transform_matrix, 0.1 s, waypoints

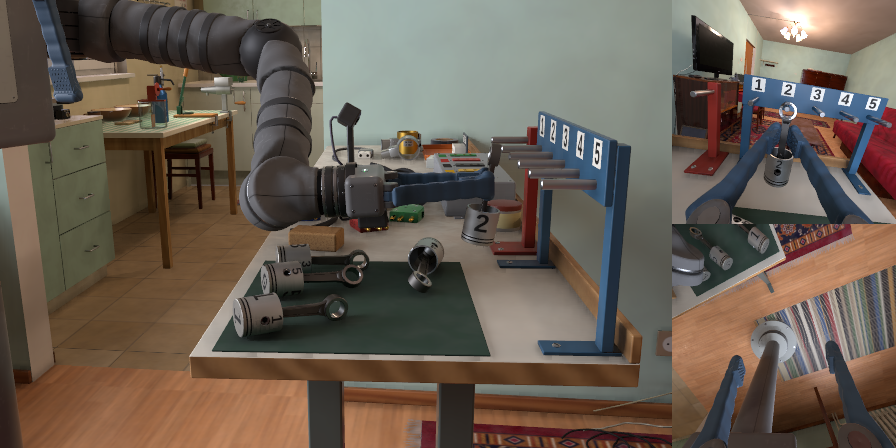R 400 -115 1125, 0 0 -100, 19 -98 0, 124. L 781 219 1006, 90 43 5, 43 -90 0, 10. Camera 1047 -579 1165, -49 84 -24, 86 50 -2
right matrix: 0.983 0.185 0.000 0.400 0.185 -0.983 0.001 -0.115 0.000 -0.001 -1.000 1.125; gripper: 0.124
left matrix: -0.045 0.433 0.900 0.781 -0.024 -0.902 0.432 0.219 0.999 -0.002 0.051 1.006; gripper: 0.010

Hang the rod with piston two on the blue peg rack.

left matrix: -0.044 0.432 0.901 0.801 -0.024 -0.902 0.432 0.230 0.999 -0.003 0.050 1.005; gripper: 0.000
